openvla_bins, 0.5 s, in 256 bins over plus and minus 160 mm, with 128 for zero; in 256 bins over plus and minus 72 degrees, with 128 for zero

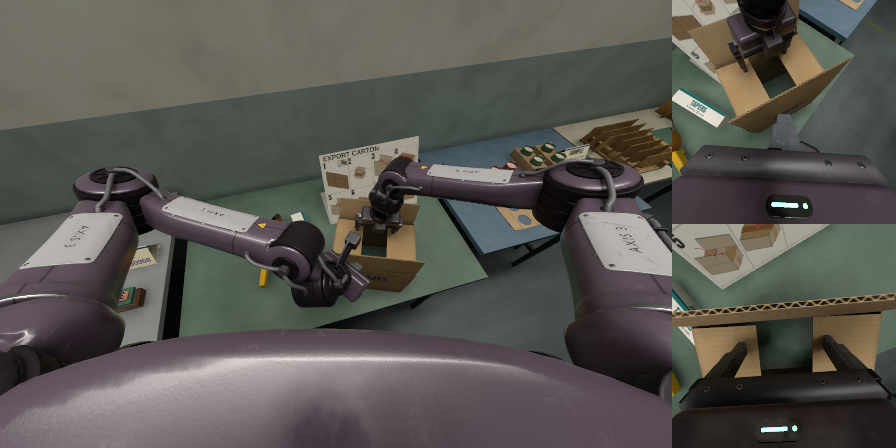R 132 16 755, 2 37 93, 99 9 -6, 110. L 52 111 565, 41 4 91, 75 55 -36, 0. Base. Camera 846, 0 -54 -84

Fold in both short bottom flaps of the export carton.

128 128 128 128 128 128 255 130 128 139 129 128 128 0 128 128 128
